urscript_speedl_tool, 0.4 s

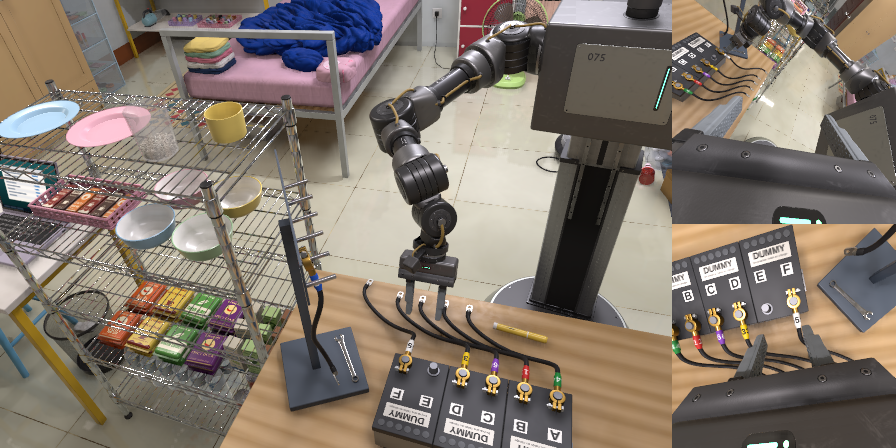R 97 810 675, -13 92 -36, -94 0 35, 50. L 580 464 764, -80 50 32, 15 -36 92, 110. Camera 1001, -7 64 77, 99 11 0

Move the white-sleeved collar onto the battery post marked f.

halt
